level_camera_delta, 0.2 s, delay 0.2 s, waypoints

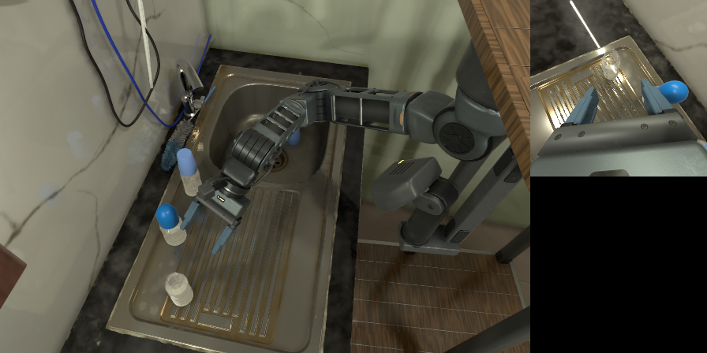R -138 723 371, -51 72 -47, -81 -21 55, 76. Camera 868, 0 81 59, 100 0 0

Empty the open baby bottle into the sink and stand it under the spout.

R484542464470511497500
